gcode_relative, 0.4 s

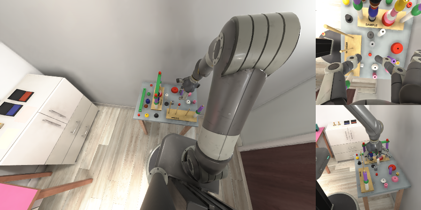R 497 149 193, -6 26 -96, 98 21 0, 37, tips 0 -31 176, 30 123 158, 0 29 178, -30 124 157. Camera 2 177 870, 46 15 -88, 31 -95 0

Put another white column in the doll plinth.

G91 G1 X29.6 Y77.5 Z-47.4 A10.8 B2.7 C4.2 S37.3
